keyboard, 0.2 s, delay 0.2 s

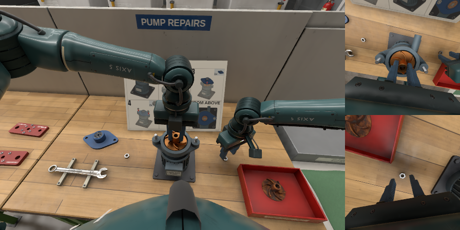R 203 484 291, 0 100 -1, -91 0 -42, 37. L 10 367 279, 0 100 -1, 100 0 -9, 22. Base. Head 3 45. Camera 531, 0 70 71, 100 0 0

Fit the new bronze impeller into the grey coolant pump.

L> f1 x22
